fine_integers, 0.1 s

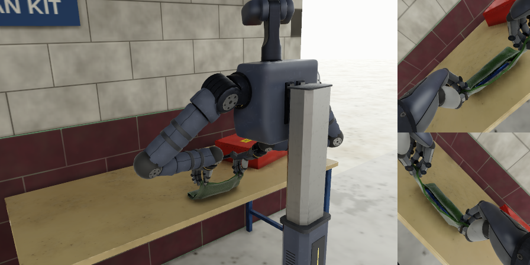R 319 -96 106, 18 4 -98, 96 20 18, 0, tips 16 43 123, 22 56 125, 3 51 126, -13 48 121, -28 50 110. L 338 100 115, 18 -4 -98, -95 23 -19, 0, tips 17 -45 123, 24 -56 126, 4 -54 124, -12 -50 122, -28 -51 109. Base. Camera -714 912 697, 77 -58 -25, -61 -79 -4
31901,-9598,10625,19036,23403,2172,0,1560,4265,12322,2164,5571,12493,318,5097,12559,-1272,4793,12137,-2751,4986,10960,33778,9998,11460,-18636,23736,-2212,0,1678,-4474,12260,2430,-5628,12572,412,-5355,12444,-1245,-4970,12183,-2794,-5138,10886,0,0,0

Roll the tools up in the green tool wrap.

31927,-9606,10689,19037,23403,2173,0,1913,6953,10934,2013,4132,11900,465,4110,12032,-1272,4785,12138,-2742,4982,10961,33826,10054,11615,-18637,23726,-2224,32,1904,-6853,11037,2020,-3902,11831,466,-4798,12155,-1245,-5052,12181,-2794,-5133,10887,-1,0,0
